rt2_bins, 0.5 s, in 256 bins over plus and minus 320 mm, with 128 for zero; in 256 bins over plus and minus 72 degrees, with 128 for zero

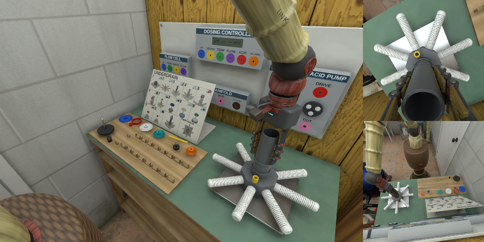R 574 -393 180, 1 -2 -100, 59 81 -1, 48. Base. Camera 113 -348 571, 73 39 -56, 45 -89 -3

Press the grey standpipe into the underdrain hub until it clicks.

0 127 128 119 128 128 128 178 128 128 128
